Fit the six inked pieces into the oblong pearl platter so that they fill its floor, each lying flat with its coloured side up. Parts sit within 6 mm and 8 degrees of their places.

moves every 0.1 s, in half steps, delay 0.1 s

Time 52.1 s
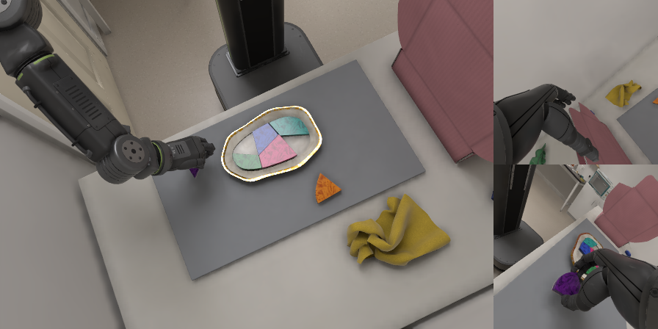C573 R451687308498600500592501539039t512513604i520565605m505564605r491534548l482534543e394605347 L569602326500600500459500591081t513510603i518411604m503410605r489410602l476412586e595557415

R581492515496580511500
R582490513498580514500e511492491
R584490514498580512500r500501499l500501500e521492481
R584490512499580510500e532494472
R584492514500580506500
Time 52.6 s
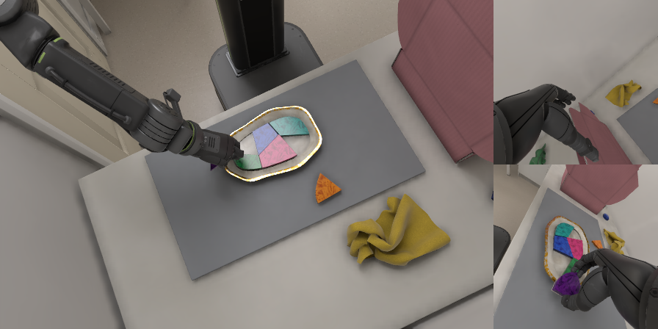C573 R466686310489599503598512485039t512513604i520565605m505564605r491535547l482535543e394603347 L569602326500600500459500591081t513510603i518411604m503410605r489410602l476412586e595557415

R582494513499580502500
R580498513497582497500
R578500512494582492500
R578502512489582488500
R578502512485582487500
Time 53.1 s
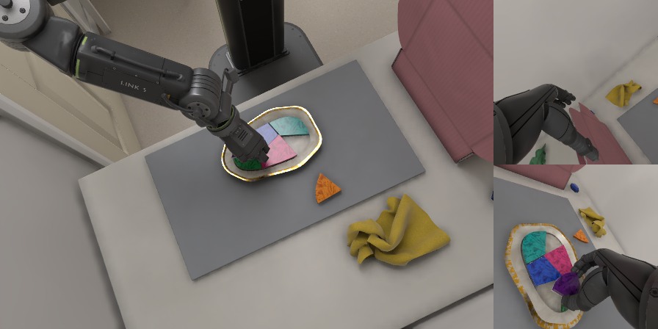C573 R481686312490599508576513436039t512513604i520565605m505564605r492535547l482535543e401605341 L569602326500600500459500591081t513510603i518411604m503410605r489410602l476412586e595557415

R578502512483582486500
R579502514483582488500e597542457
R579506514485582493500e619540456
R579510514490580497500e635530457
R573518515496576499500e642516463
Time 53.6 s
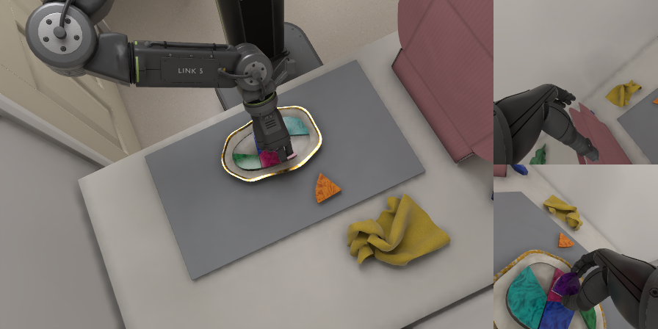C573 R497687314500600501531501405039t512513604i520565605m505564605r492535547l482535543e416613333 L569602326500600500459500591081t513510603i518411604m503410605r489410602l476412586e595557415

R563524512498566499500e646486468
R548522509497550501500e624476478
R530516505497534501500e594474488
R515510505499520502500
hold
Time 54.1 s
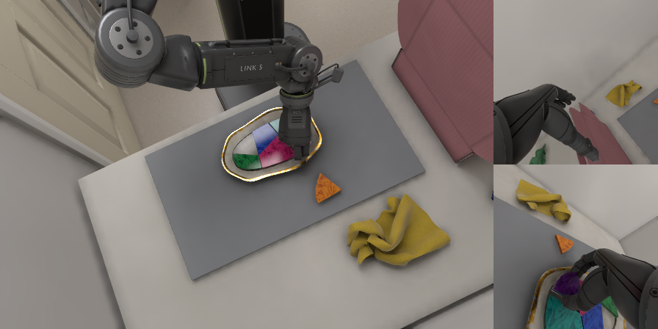C573 R508691316500600500494500400039t512513604i520565605m505564605r492535547l482535543e441613328 L569602326500600500459500591081t513510603i518411604m503410605r489410602l476412586e595557415

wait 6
R497498501
hold
hold
hold
R497502501e506498500
